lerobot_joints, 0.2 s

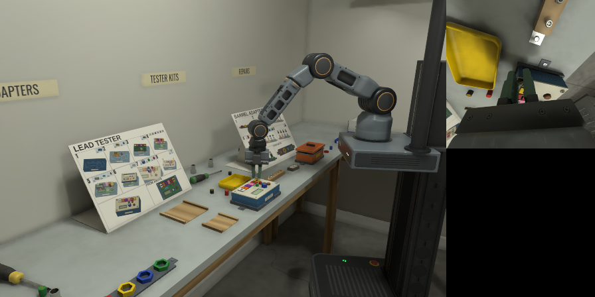R joints -21 56 85 3 37 -73, 544 190 62, 0 4 -100, -100 -2 0, 13. Torso joints 584. Base. Camera 479 1469 540, 15 -95 -28, -99 -16 -1
{"j1.pos": -20.8, "j2.pos": 56.5, "j3.pos": 85.2, "j4.pos": 3.0, "j5.pos": 37.5, "j6.pos": -72.7, "grip.pos": 13, "t1.pos": 584.4, "forward.pos": 0.0, "left.pos": 0.0, "turn_left.pos": 0.0}

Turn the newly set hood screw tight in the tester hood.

{"j1.pos": -20.8, "j2.pos": 57.4, "j3.pos": 83.1, "j4.pos": 2.6, "j5.pos": 38.5, "j6.pos": -101.4, "grip.pos": 0, "t1.pos": 584.4, "forward.pos": 0.1, "left.pos": 0.0, "turn_left.pos": 0.0}
